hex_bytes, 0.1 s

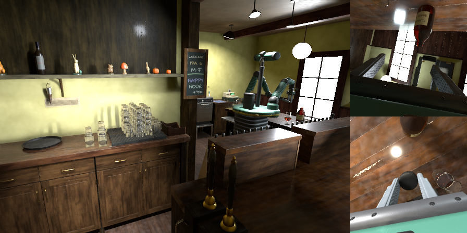R 1608 444 2697, 0 100 0, 16 0 -99, 42. L 1519 422 2636, 93 35 -10, 11 -1 99, 110. Base. Camera 732, 0 24 97, 100 -1 0

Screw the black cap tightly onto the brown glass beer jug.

800805800800800800B7D7FF7FB8028008008000008027A7800
